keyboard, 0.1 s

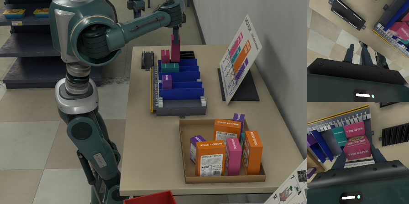R 85 721 1791, -1 100 0, -1 0 100, 69. L -96 695 1936, 0 100 0, 37 0 -93, 24. Base. Camera 1797, -1 51 86, 100 3 0

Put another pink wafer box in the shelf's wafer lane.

R> f1 s1 x4
